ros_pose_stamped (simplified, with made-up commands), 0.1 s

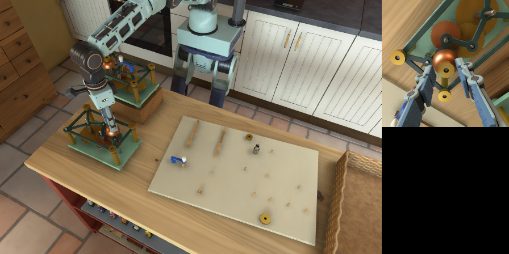R 693 -67 985, 0 0 -100, -51 -86 0, 38. Base. Camera 1120 446 1703, -58 -26 -77, -43 90 1
pose: {position: {x: 0.6935, y: -0.0665, z: 0.9846}, orientation: {x: -0.964, y: 0.266, z: 0.000, w: 0.001}}
gripper: {position: 0.0378}
base: {forward: 0.0000, left: 0.0000, turn_left: 0.000}

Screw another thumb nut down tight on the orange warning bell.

pose: {position: {x: 0.6929, y: -0.0669, z: 0.9849}, orientation: {x: -1.000, y: 0.021, z: 0.000, w: 0.001}}
